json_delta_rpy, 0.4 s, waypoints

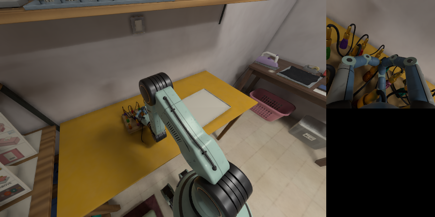R 565 5 99, 100 -2 -4, -1 -100 7, 3, tips 0 -12 132, 7 7 132, -4 6 132. Base. Head -34 49. Camera 37 166 713, 55 -37 -75, -56 -83 0

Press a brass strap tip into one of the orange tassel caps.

{"arm": {"position": {"x": -0.7, "y": 0.4, "z": 1.5}, "rotation": {"roll": 0.0, "pitch": 0.2, "yaw": 0.0}, "grip": 0.11, "thumb": {"thumb_x": 0.0, "thumb_y": -8.1, "thumb_z": 1.0}, "index": {"index_x": 9.7, "index_y": 3.0, "index_z": -0.1}, "middle": {"middle_x": -12.2, "middle_y": 4.1, "middle_z": 0.0}}, "base": {"forward": -0.1, "left": 0.1, "turn_left": 0.0}, "head": {"pan": 0.1, "tilt": 0.0}}
